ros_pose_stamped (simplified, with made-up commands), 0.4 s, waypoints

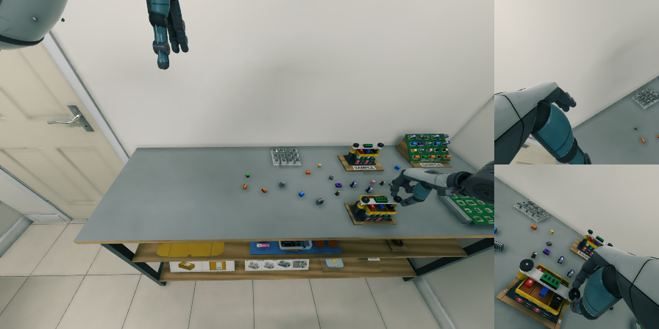R 555 -565 113, 0 0 -100, 100 0 0, 8, tips 15 39 153, 27 78 155, 9 55 88. L 656 159 553, 0 0 -100, -100 0 0, 119, tips 21 14 152, 30 -130 154, 6 -130 154. Base. Camera 186 -2 648, 72 -1 -70, -2 -100 0
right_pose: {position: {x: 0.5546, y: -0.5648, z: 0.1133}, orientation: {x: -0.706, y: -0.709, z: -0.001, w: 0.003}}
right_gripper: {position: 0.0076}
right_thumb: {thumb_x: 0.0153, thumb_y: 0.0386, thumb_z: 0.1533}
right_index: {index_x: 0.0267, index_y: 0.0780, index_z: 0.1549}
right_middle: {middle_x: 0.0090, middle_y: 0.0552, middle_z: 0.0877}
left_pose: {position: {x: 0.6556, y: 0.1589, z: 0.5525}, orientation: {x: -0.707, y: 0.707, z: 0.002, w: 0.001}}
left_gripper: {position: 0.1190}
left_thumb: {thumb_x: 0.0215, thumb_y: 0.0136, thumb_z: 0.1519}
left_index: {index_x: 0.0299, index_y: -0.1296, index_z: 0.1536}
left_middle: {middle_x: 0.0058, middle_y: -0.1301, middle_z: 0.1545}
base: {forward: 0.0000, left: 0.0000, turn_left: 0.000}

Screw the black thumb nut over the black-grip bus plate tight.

right_pose: {position: {x: 0.5543, y: -0.5646, z: 0.1137}, orientation: {x: -0.706, y: -0.708, z: 0.000, w: 0.003}}
right_gripper: {position: 0.0160}
right_thumb: {thumb_x: 0.0209, thumb_y: 0.0319, thumb_z: 0.1535}
right_index: {index_x: 0.0247, index_y: 0.0839, index_z: 0.1548}
right_middle: {middle_x: 0.0089, middle_y: 0.0551, middle_z: 0.0878}
left_pose: {position: {x: 0.6552, y: 0.1590, z: 0.5528}, orientation: {x: -0.707, y: 0.707, z: 0.002, w: 0.001}}
